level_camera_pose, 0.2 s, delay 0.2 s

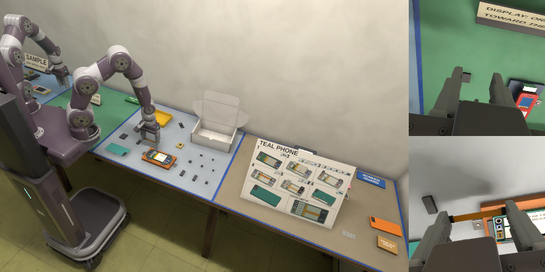R -222 944 1001, -1 100 1, 92 1 -40, 77. L -817 873 1382, 0 100 -1, 92 0 -39, 40. Base. Camera 1008, 5 67 74, 100 -8 0
R444736500499600501592501460077 L296718596500600499592500461040 B500500500

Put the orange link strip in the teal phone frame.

R457737481500600500592500460074
